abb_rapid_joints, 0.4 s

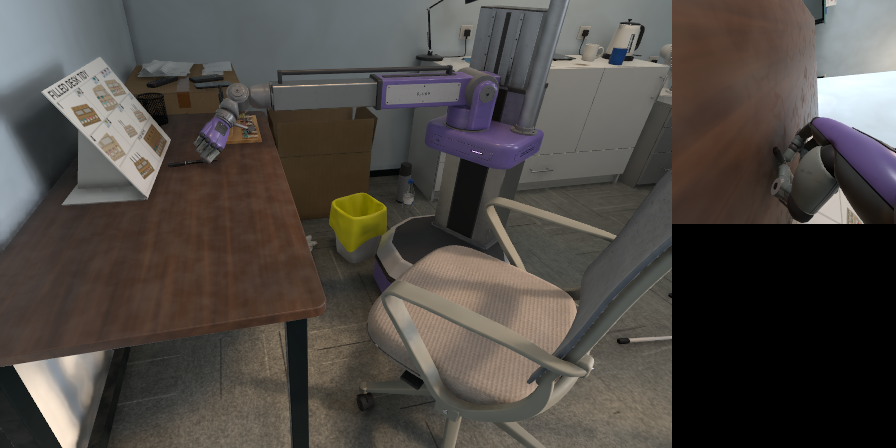R joints 32 89 310 -134 57 61, 883 -391 751, 56 -36 -74, 53 85 0, 0, tips 18 38 103, 19 57 103, 7 32 76, -8 29 69, -16 30 60. Torso joints 423. Base. Camera 1380 673 1229, -61 -60 -52, -71 70 3
MoveAbsJ [32.1,89.2,309.6,-134.5,56.9,61.0], vmax, fine, tool0;
g_MoveTo 0.0;
Set_thumb [17.5,37.8,103.3];
Set_index [19.3,56.7,103.1];
Set_middle [6.8,32.3,75.9];
Set_ring [-8.2,28.8,69.3];
Set_little [-16.2,29.8,59.7];
Set_torso [422.7];
Set_base [0.0,0.0,0.0];

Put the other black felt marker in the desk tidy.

MoveAbsJ [31.3,89.2,280.2,-136.5,54.2,64.7], vmax, fine, tool0;
Set_thumb [18.5,41.0,101.0];
Set_index [20.2,52.1,100.9];
Set_middle [6.8,31.7,70.4];
Set_ring [-8.2,27.8,65.3];
Set_little [-16.7,30.9,57.5];
